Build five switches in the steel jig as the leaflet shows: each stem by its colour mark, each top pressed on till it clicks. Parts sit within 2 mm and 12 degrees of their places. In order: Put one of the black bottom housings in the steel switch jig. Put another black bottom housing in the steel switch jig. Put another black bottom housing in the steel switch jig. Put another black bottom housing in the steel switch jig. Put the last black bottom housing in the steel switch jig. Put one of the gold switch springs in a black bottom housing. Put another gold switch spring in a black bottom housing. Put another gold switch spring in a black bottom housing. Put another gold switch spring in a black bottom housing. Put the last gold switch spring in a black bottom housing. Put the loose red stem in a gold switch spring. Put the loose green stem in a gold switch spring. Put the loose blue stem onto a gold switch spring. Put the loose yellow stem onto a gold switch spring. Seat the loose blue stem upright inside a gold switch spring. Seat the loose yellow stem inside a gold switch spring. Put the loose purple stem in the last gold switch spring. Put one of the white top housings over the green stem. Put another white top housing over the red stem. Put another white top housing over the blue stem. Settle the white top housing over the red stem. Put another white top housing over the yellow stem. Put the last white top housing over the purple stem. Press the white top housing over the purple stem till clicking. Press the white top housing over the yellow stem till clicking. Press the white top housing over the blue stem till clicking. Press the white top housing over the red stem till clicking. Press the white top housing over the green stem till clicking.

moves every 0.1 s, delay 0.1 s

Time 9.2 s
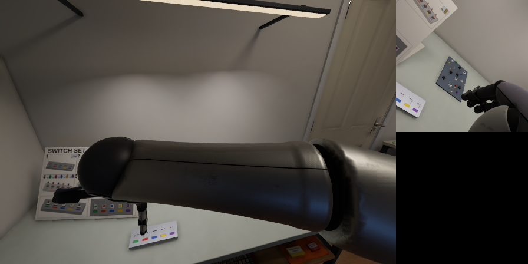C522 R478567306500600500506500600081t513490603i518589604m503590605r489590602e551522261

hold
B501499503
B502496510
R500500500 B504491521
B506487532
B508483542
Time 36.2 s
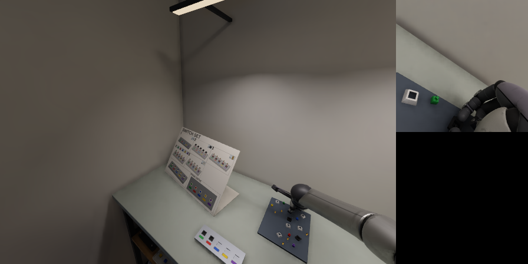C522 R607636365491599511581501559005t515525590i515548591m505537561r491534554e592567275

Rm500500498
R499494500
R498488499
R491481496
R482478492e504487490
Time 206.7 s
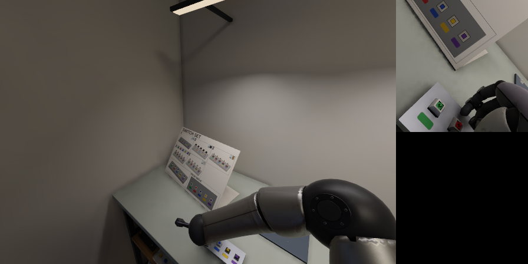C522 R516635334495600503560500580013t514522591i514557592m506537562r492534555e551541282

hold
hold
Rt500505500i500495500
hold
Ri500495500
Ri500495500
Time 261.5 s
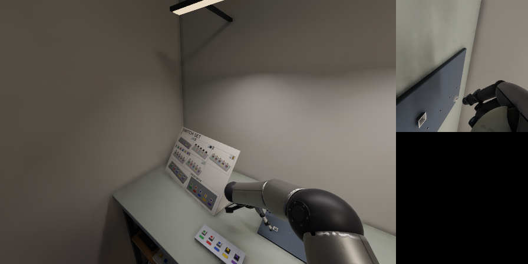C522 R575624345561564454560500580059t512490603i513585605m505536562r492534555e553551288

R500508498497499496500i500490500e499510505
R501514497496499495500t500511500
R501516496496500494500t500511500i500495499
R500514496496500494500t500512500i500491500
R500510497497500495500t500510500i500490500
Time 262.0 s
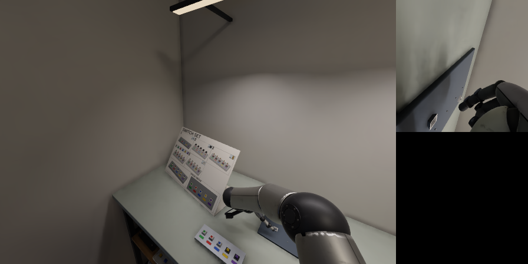C522 R576628345565558451560500580030t512512605i513571606m505536562r492534555e552555290

Rt500503500i500489500
R499501499499500499500t500503500i500494500
Rt501505499i501493499
R499499499t502521494i503481494m500500498r500500498
Rt500501500i500499500m499500500r500500501
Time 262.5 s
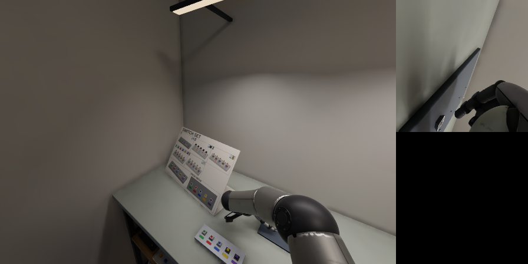C522 R576630344567554450560500580014t513521604i513558605m506536562r492534555e550558291

Ri499505501m500500501r500500501
Rt499490502r500500501
hold
hold
R500501498t500499500
R501502498
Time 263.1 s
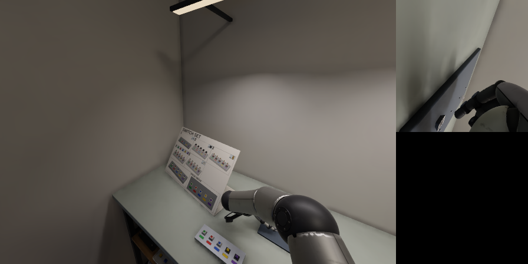C522 R576630344567554450560500580015t512521604i513559605m506536563r492534556e550558291

R502504497
R502505497
R501506497
R500505498
R499504499
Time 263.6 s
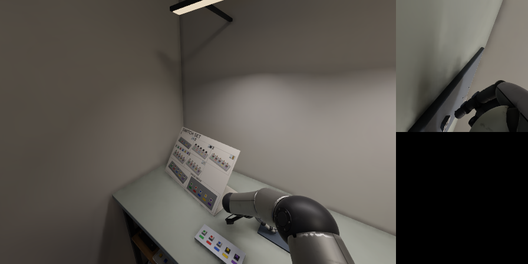C522 R577632343567554450560500580015t512520604i513559605m506536563r492534556e550558291

hold
hold
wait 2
Rt500505500i500495500
hold
Rt500505500i500495500
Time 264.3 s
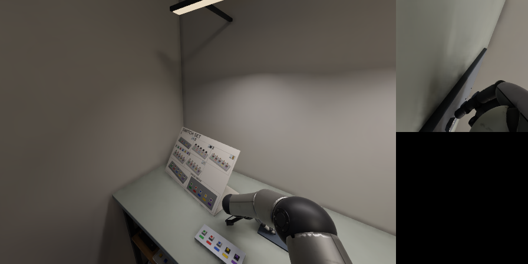C522 R577634343567554450560500580014t512521604i513558605m506536563r492534556e550559291

Rt500504500i500495500
Rt500504500i500495500
Rt500504500i500494500
Rt500501500i500498500
Rt501503499i501496499m500500498r500500499
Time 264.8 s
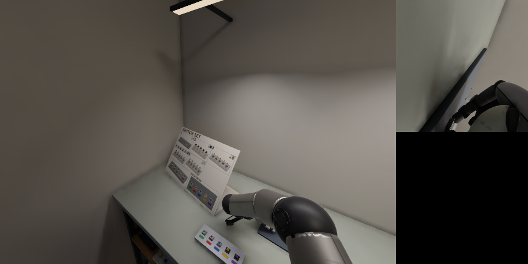C522 R577634343567554450560500580005t512527605i513551606m506536563r492534556e550559291

Ri501496498r500500498
Rt501506499i501494499m500500497r500500497
hold
hold
hold
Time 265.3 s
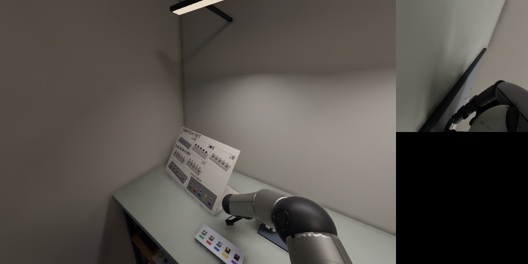C522 R577634343567554450560500580004t512527605i513550606m506536560r492534553e550559291

R500500499i501495498m500500499r500501499
hold
R500499499
R499497499
R499495499
R499493499
R500491500m500500499
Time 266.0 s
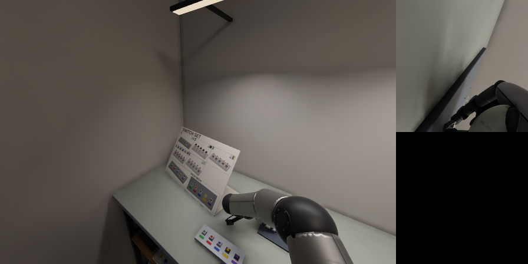C522 R577633343567555450560500580000t512530604i514547605m506536559r492535552e550558291

R500491500i500499500
R499493499
R499496499i500498500
hold
Rt500502500
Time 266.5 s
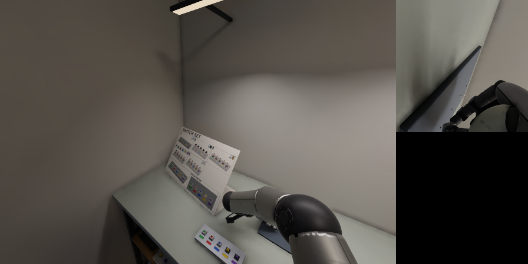C522 R577630343567555450560500580000t513531604i514546605m506536558r492535552e550557291

hold
Ri500498499
Rt500503499e507502500
Re515505500
Re522509500
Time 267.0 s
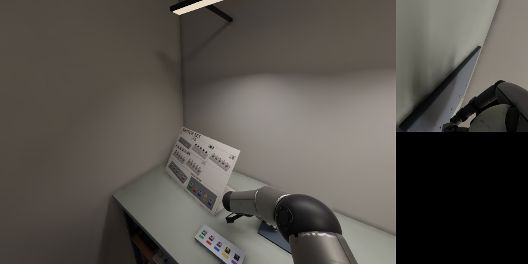C522 R577630343567554450560500580000t513532604i514545605m506536558r492535552e551557291

Re524511500
Ri500497500e521510499
R500498499501500500500
R500498498502499502500
R500498498504498504500
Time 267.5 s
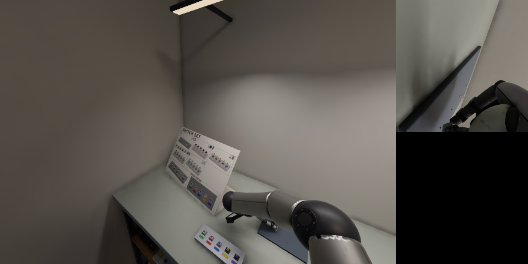C522 R577630343567555450560500580000t513532604i514545605m506536558r492535552e559561291

R501497497507496507500
R501495497510495510500
R502495495513493512500
R502494495515492514500
R503494494515492515500e535482475
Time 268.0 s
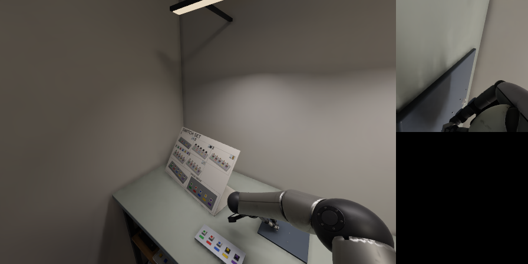C522 R577630343563567461555497583000t513532604i514544605m506536558r492535552e566555286

R504494494515492516500
R504494494516492516500
R505494493516492516500
R505494492516492516500
R506494492516492516500
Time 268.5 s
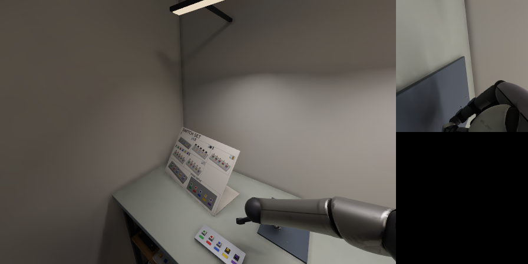C522 R579628342548587486546489588000t513532604i514544605m506536558r492535552e581548275

R506494492516492516500
R507495491515491515500
R508495491515491515500e541521456
R508496490516491515500
R509497490516492516500
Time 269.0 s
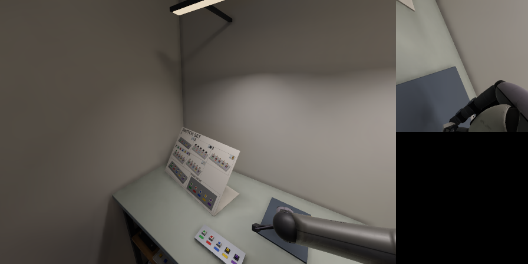C522 R582626339526596512538479590000t513532604i514544605m506536558r492535552e598551258

R509498490516492516500e535548448
R509499491516492516500
R509501491516492516500
R509502491516491515500
R508503492516491515500e503584449
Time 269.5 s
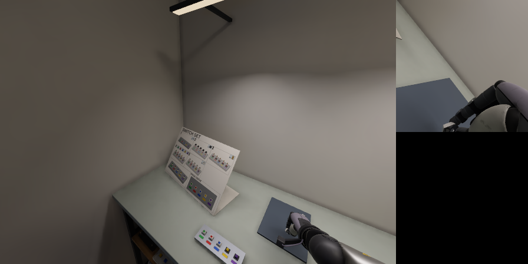C522 R585625336499593536534466588000t513532604i514544605m506536558r492535552e613572236

R507504492516491516500
R509505492516492516500
R509504493516493516500
R509504494516493515500
R507505494516492515500
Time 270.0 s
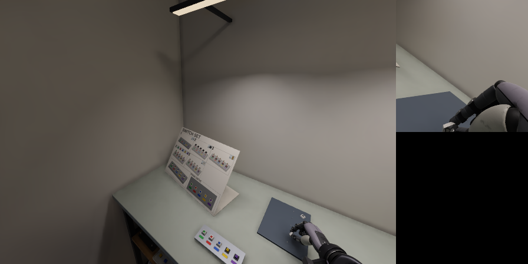C522 R588627333472579555532454583000t513532604i514544605m506536558r492535552e612601218

R506505495516492515500i500497499
R505504495515492515500
R505504496513493513500
R504503497510495510500
R502503498507496507500e502496503
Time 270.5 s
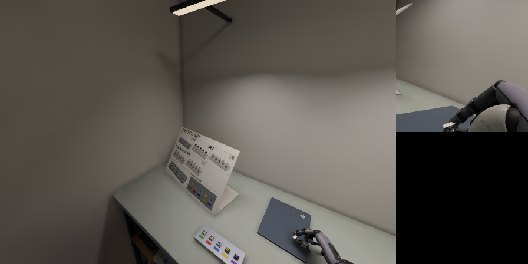C522 R590628332450557565534444575000t513532604i514544605m506536558r492535552e611603213

R501502498504498504500
R500502499502499502500
R500501499
R500500500
hold
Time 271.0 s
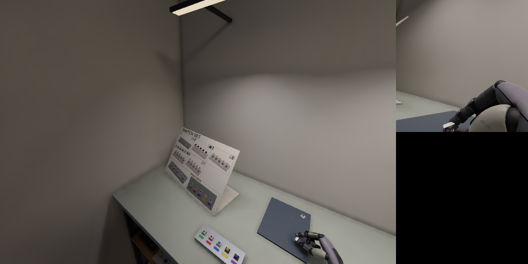C522 R591629331444549567536441572000t513532604i514544605m506536558r492535552e611602214

hold
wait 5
R499501501
R499503501
R499505500
R499506500
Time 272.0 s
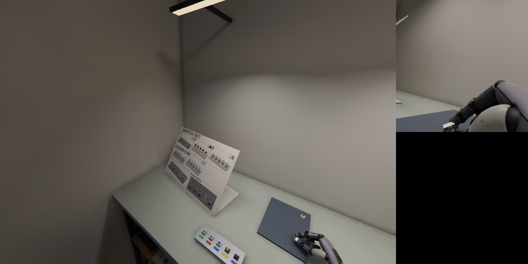C522 R591630331444549567536441573000t513532604i514544605m506536558r492535552e611602215

R499506500
R499505500
R499503500
R499502500
R499501500
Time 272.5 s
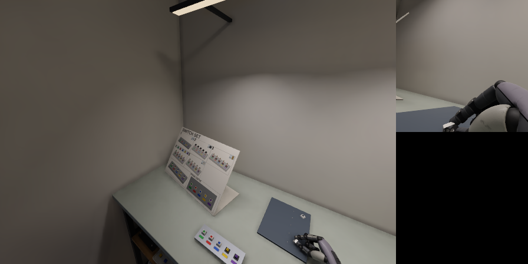C522 R591632331444549567536441573000t513532604i514544605m506536558r492535552e611603215

hold
hold
R499499501t500502500
R500499501t500501500i500499500
R500498502t500499500i500501500
Rt500498500i500502500
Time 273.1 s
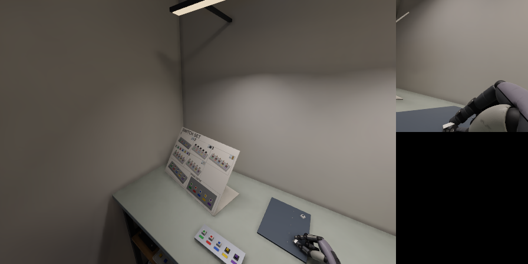C522 R591633331444549567536441572000t513532604i514545606m506536558r492535552e611604215

Rt500496500i499504500
R499499501t500495500i499505500
Rt500497500i499506500m500500502r500500501
Rr500499502
hold
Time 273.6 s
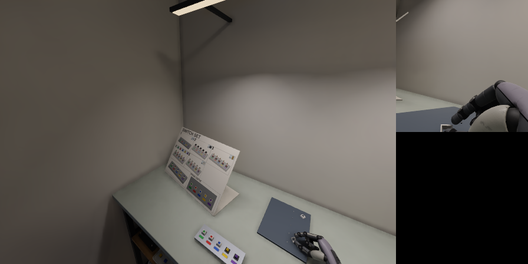C522 R591632332444549567536441572003t513528604i513550605m506536559r492535552e611603216

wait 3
R499499500
R500498500
hold
R499497500m500500501
R499496500499501500500m500500502r500500501
R499495499497504501500
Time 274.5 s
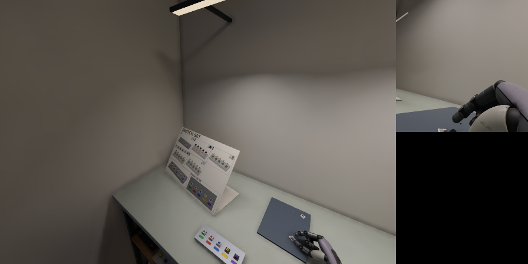C522 R592632332444549567536441573005t513527604i513552605m506537560r492534554e611603216

R499495499495508502500r500500501
R499494499492512504500r500500501
R498493500490515505500
R497492500488517506500
R496492501487517505500
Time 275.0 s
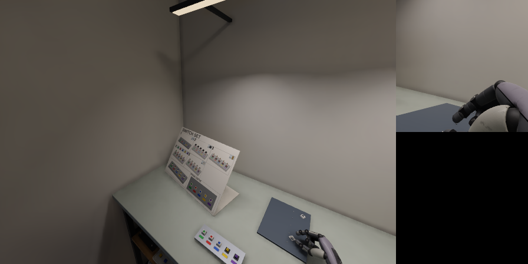C522 R592630331451553569547449572005t513527604i513552605m506536562r492534555e606612211

R496492502487518506500e471543511
R496492503487518506500e483527516
R496493503487519506500e493513520
R496493503487519505500e502503522
R496493504487518505500e512491524
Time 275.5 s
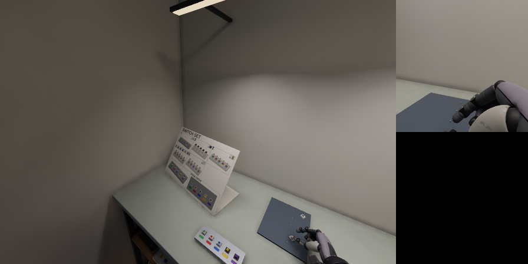C522 R591627332464562570569468564005t513527604i513552605m506536562r492534555e595630215

R496493504488517505500e534460522
R495493504490514504500e550426518
R496495502493511503500e551401517
R503498499494510502500e539385519
R507498497495509502500e522376522
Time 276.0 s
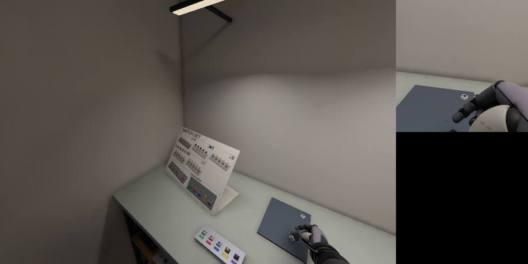C522 R589624334476571566584482551005t513527604i513552605m506536562r492534555e609610224

R503497500495509502500e502374535
R496497503493510504500e488401541
R491497506490513505500e484438541
R493497505488516506500e485464533
R495497503488516505500
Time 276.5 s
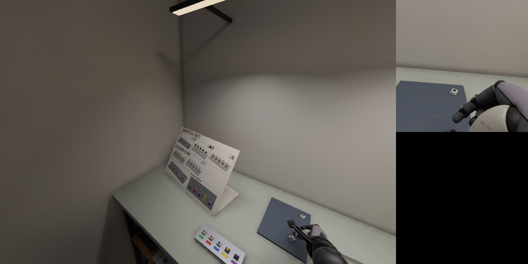C522 R591624334483577562592490538005t513527604i513552605m506536562r492534555e612565238

R497497501490513504500
R497497501493510503500
R498498500496506502500
hold
hold
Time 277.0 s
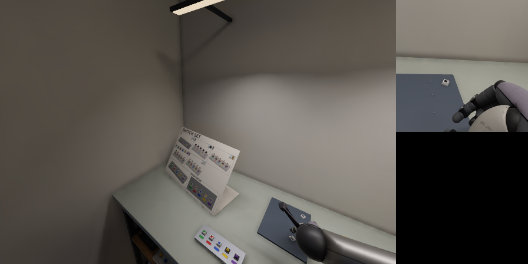C522 R590623334489584554598500521005t513527604i513552605m506536562r492534555e606557247

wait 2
Rt500497501i500504501
Rt500487502i499515502
Rt499474501i499527500
R499499500t500468499i500531498
Rt500474497i501523497
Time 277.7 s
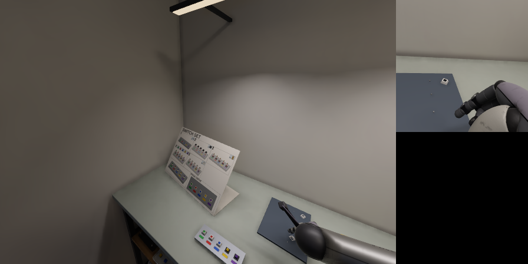C522 R590623334489584553598500521023t512516606i512566607m506537562r492534555e606556247

hold
hold
hold
R499503500t500502501i499497501
R499508500t501508500i500491498
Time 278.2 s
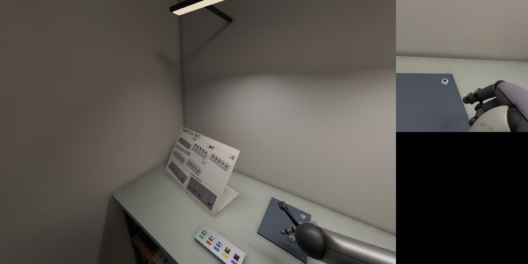C522 R590623334489584553598500521060t512490603i513587604m506537562r492534555e606556247

R499516500t501511496i500488493
R499521500t500511494i500489489
R499520500i500491488
R499516499i500490492
R499509499t502496492i501490496
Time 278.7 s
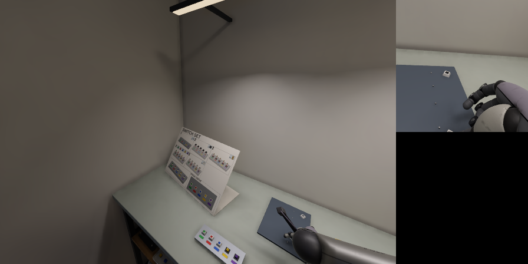C522 R590630334489584553598500521033t510509603i513571595m506537562r492534555e606558250

Ri501491499
Rt499501488i500495500
Rt501508492i501496500
Rt501510495i500498500
Rt501511498
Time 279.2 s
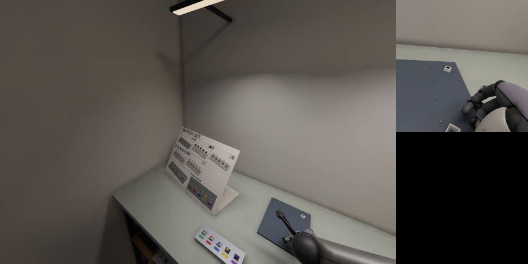C522 R590632334489584553598500521026t513509593i514559591m506537562r492534555e606559251

Rt500504499
Rt500502500
Rt500501500
hold
Rt501507498i502492497m500500499r500500499
Rt501502500i500499500m500500501r500500501
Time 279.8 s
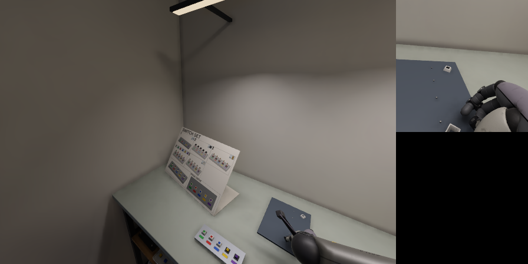C522 R590632334489584553598500521016t514519590i514558591m506537562r492534555e606559251

R499500500t501505499i501496499m499500500r500500499
R499502500t501512496i501491496m500500498r500500498
R499504500t500501500i500499500m499500500r501500500
R499506499t500497501i499504502m500500501r500500501
R499507499
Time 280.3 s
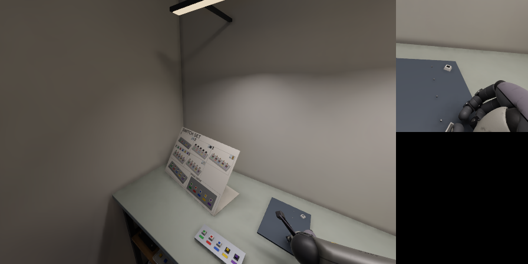C522 R589633334489584553598500521003t515528588i515550589m505536561r492534554e605559251

R499507500
R499505500
R499504500
hold
hold
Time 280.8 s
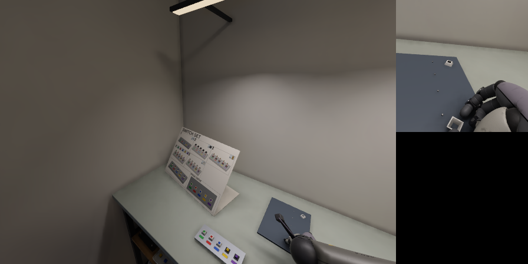C522 R589636334489584553598500521011t515523590i514556591m505537562r492534555e605560253

hold
Rt500504500i501496500
R499500500i501495500
Rt500504500
Rt500503500i500495500
Ri500495500
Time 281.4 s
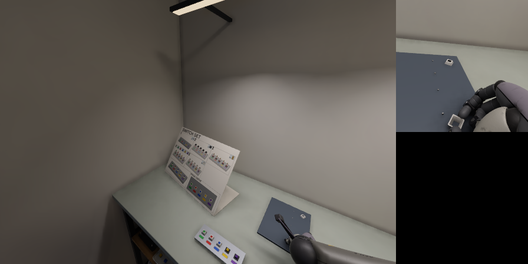C522 R589637334489584553598500521006t515526590i515552592m505537562r492534555e605560253

Rt500498500i500499500
Ri500500499m500500498r500500499
Rt500499499r500500498
Rt500502499i500498499m500500498
Rm500500498r500500498
Rt500502500
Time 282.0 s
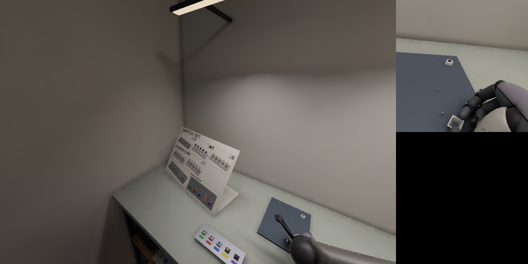C522 R589637334489584553598500521005t515526590i515550591m505537560r492534553e605560253

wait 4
R499498500
R499497500
R499496500497499498500
R499495500494497496500
R498494501490495493500
R498493501486494491500
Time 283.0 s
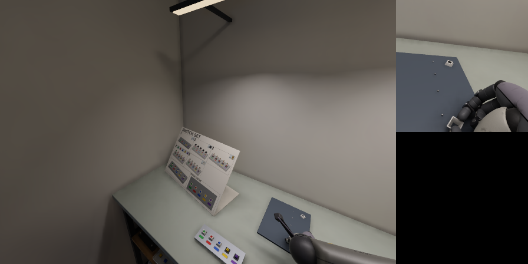C522 R589636334490586551598499522005t515526590i515549591m505537559r492534552e604559253

R498492502483493490500
R498491503482492489500
R498491503481491488500
R498491503481491488500
R499491504481492488500
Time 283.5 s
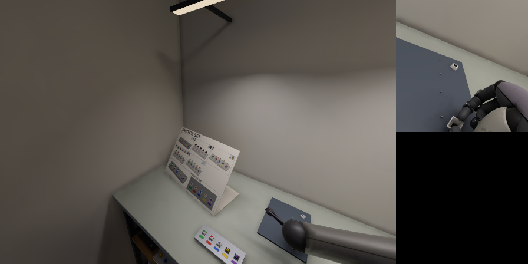C522 R589633335499596528594491534005t515526590i515549591m505537559r492534552e598551259

R500492504481492488500
R500492505481491488500
R500493506481491488500
R501494506481491488500e482498518
R501496506481492488500e482501519
